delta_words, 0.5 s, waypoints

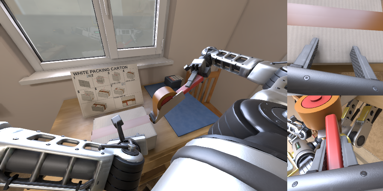R 209 239 369, -57 49 -65, 51 84 18, 22. L -58 368 198, -12 72 68, 99 0 17, 60. Base. Head -42 38. Camera 508, 0 62 79, 100 0 0

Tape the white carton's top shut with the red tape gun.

R left 9 down 36 near 3 tipleft 1 close 22 L down 5 away 1 tipnear 1 open 1 B500500500
